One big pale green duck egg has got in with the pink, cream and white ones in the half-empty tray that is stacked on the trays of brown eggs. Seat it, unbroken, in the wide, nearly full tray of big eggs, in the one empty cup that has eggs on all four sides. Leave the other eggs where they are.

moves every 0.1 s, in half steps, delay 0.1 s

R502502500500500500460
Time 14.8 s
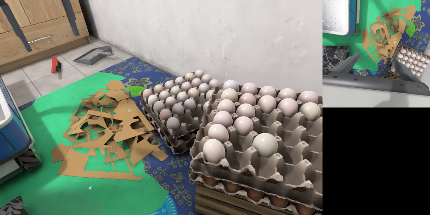C539 R418551394501600500574500567128

R506502498500500500460
R512502494500500500460
R524504488500498500500
R536506480
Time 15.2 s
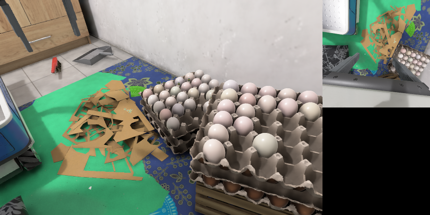C539 R419551393501600500574499567128

R554508470500496500500
R568510462498494500460
R584512454498492500473
R594512450498492498500
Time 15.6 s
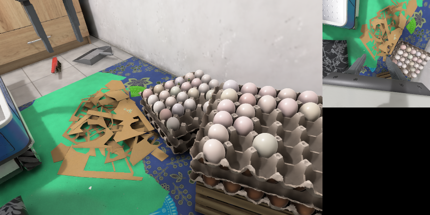C539 R431552387501600500572500570063

R600512444498490498500
R602514444498490498500
R602514442498488498500
R602514444498488496500
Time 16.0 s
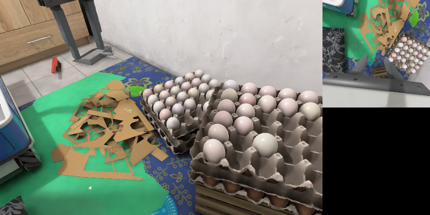C539 R451554376501600499567500574061

R602514444498486496500
R602516444498486498500
R602516444498486498500
R602516444498486496500
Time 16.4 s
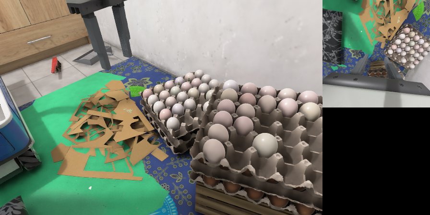C539 R472557364502600498559500581061

R602514444498486496500
R602516444498486496500
R602518444498488496500
R602518444498488496500
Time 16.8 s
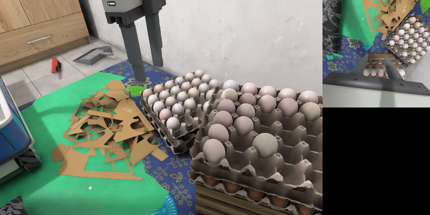C539 R492559352504600498551500586061

R602518444498488498500
R602520444498488496500
R600522446498488496500
R600522444498488496500
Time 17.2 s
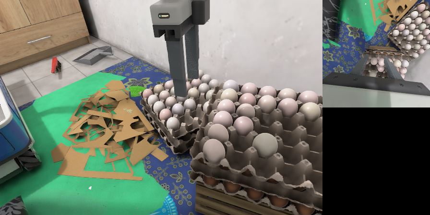C539 R513563341506600497543500590061

R602524446500490498500
R602526444500492498500
R596528448500494498500
R586528454
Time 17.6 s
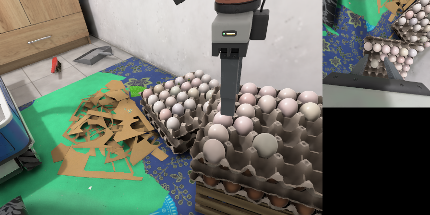C539 R533567330507600497537500593061

R572528460498498498500
R558526468
R542522480
R528516486500500498500
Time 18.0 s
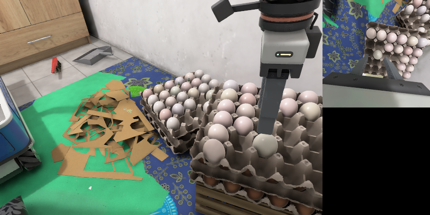C539 R547571322507600497535500594061

R516510494
hold
hold
hold
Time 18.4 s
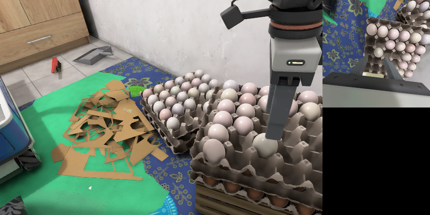C539 R549573321508600497535500594061

hold
hold
R504506500
hold
R504508500
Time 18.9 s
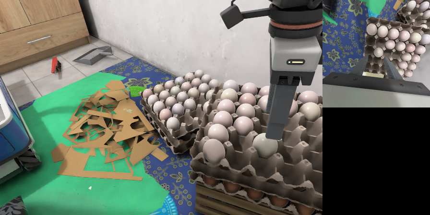C539 R549572321508600497535500594061

hold
hold
hold
R504508500
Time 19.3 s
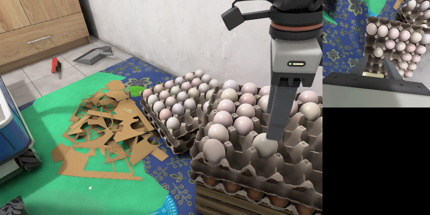C539 R549573321508600497535500594061

R504514502
R506528506500502498500
R508538508
R506550508498502496500
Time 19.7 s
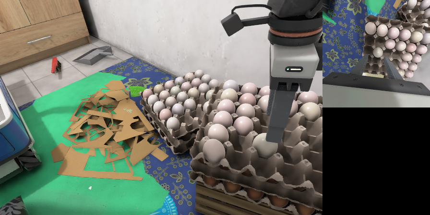C539 R550576322509600497536500593061

R506556508498502496500
R506554506
R504552502
R502540502
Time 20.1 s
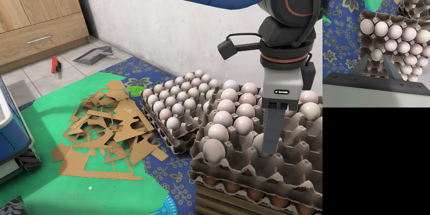C539 R551587323511599496537500593061

R502528502
R502524500
R502518500
R502510500
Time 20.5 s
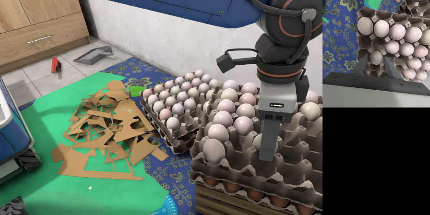C539 R551592323511599496537500593061

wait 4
R502504500500500500495
hold
R500504500500500500495
hold
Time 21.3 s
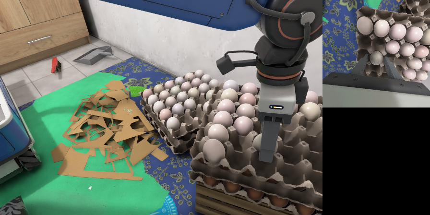C539 R551592323511599496537500593061

R502502500500500500495
R502504500
R502504500500500500495
hold
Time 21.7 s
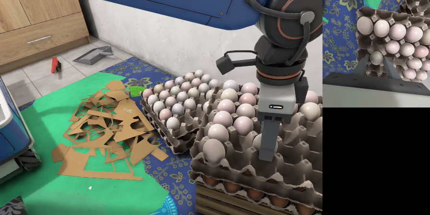C539 R551592323511599496537500593056

R502504500500500500495
hold
R502504500500500500495
R502504498500500500495
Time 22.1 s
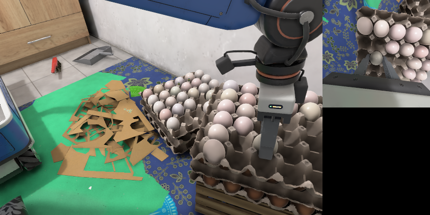C539 R551592323511599496537500593049

hold
R502504500500500500495
R502504500500500500504
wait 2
R502504498504500498500
R500502498510500496500
R500500496512500496500
R500496496510498496500
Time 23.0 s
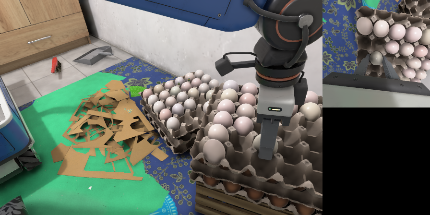C539 R551592323513599499538496593049

R502494498502498500500
R502492500494498502500
R504494504490498504500
R504494502492498504500
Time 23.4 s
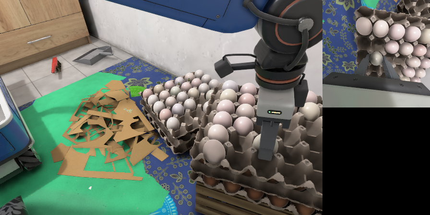C539 R551592323513599499538496593049

R502498500494500502500
hold
hold
hold
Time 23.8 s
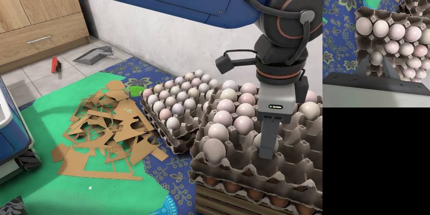C539 R551591323512599497537498593049

hold
R502500498504500500500
R502500498508500498500
R502498498502500498500
R502494502494500502500
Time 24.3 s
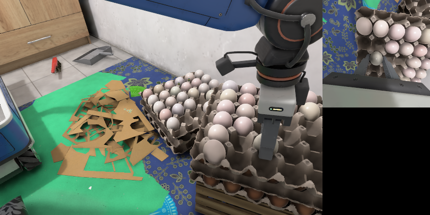C539 R551592323512599499537496593049

R502498504492500502500
R502502502496500502500
hold
R500506500
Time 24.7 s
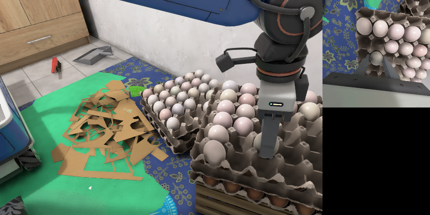C539 R551591323512599495537500593049

hold
hold
R500504500
hold
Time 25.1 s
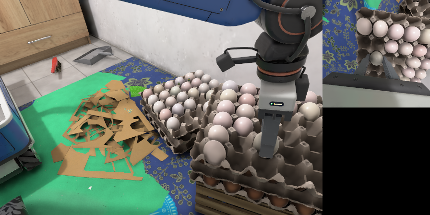C539 R551591323511599496537500593049

R500504500
hold
hold
R500504500500500500510
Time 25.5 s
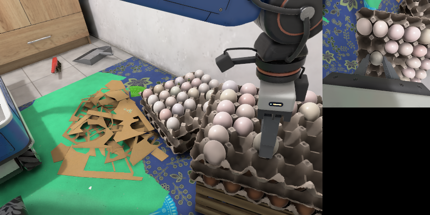C539 R551591323512599496537500593049

R500504500500500500504
hold
hold
R502502500
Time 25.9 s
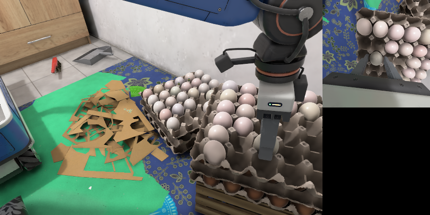C539 R551591323512599496537500593056

hold
R502500500
R502496500
R502492500
hold
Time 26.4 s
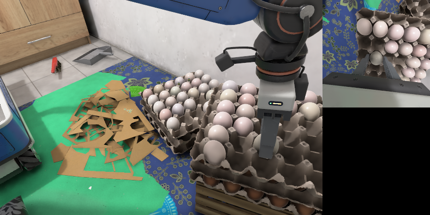C539 R551590323512599496537500593053

hold
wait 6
R502502500500500500497
hold
hold
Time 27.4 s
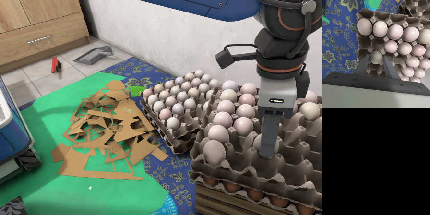C539 R551589323512599496537500593053

hold
hold
R502504500500500502497
hold
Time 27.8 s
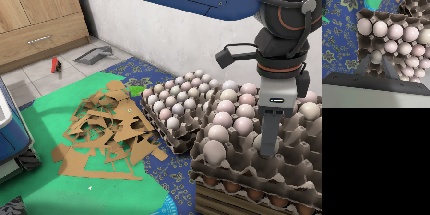C539 R551589323512599496537500593050

R502504500500500500497
hold
R502504500500500500497
R502504500500500500497
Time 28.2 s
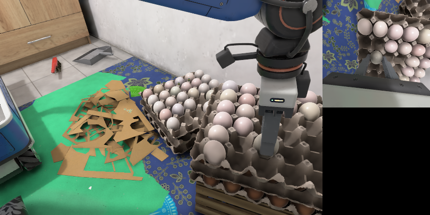C539 R551589323511599495537500593047

R502504500500500500497
R502504500500500500497
R502504500500500500497
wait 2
R502500500
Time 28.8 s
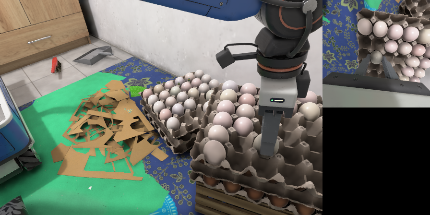C539 R551589323511599495537500593047

R502498500
R502496500
R502490500
R502482500
R502468502
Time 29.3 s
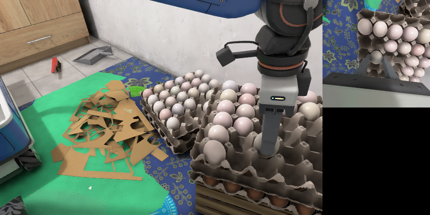C539 R551588323512599495537500593047

R500456504
R498442518
R494436540
R488438564500498502500
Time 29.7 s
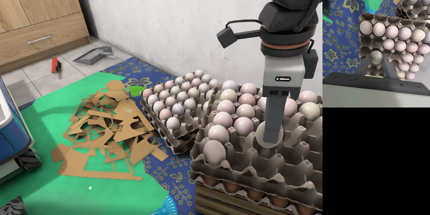C539 R551579324512599495537500593047

R482448582
R480458596500498500500
R480468604500496500500
R478480608
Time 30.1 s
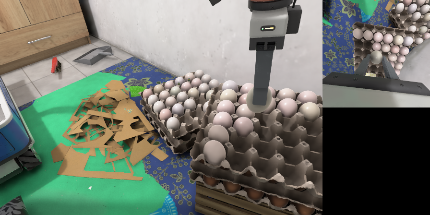C539 R547567340512599495536500593047

R478488608
R478494610502498500500
R478502610502496502500
R478508608500496502500
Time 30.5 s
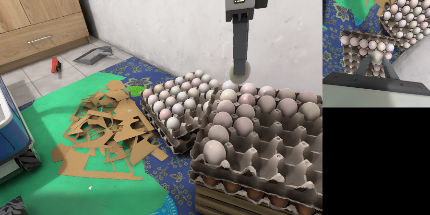C539 R543563362512599496534500594047

R478518608500496500500
R478526606502496500500
R480534604502496500500
R480544600
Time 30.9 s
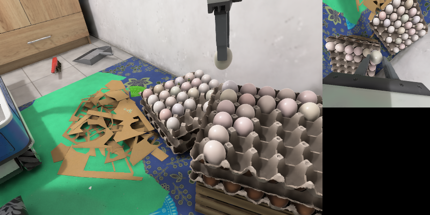C539 R538566385512599496532500595047

R480552598500498500500
R482564590500496500500
R484576580
R486588568
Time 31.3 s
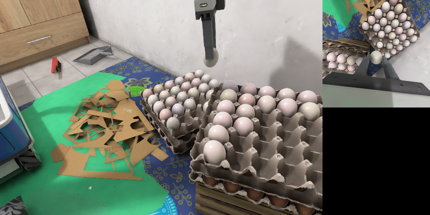C539 R534576405512599496530500595047

R490596554500498500500
R492596540
R496590526
R498578516502500500500
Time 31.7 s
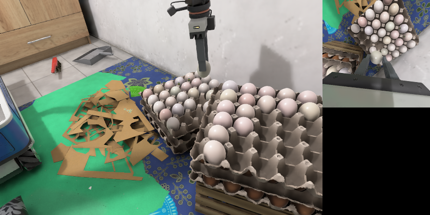C539 R531594416512599496528500596047

R498566508
R500548502
R500532502
R500518500
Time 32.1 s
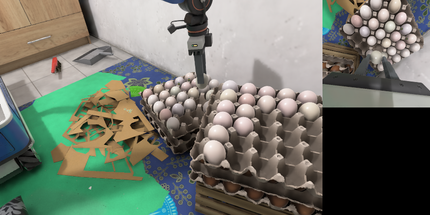C539 R531608419512599497528500596047

hold
hold
hold
R502508502
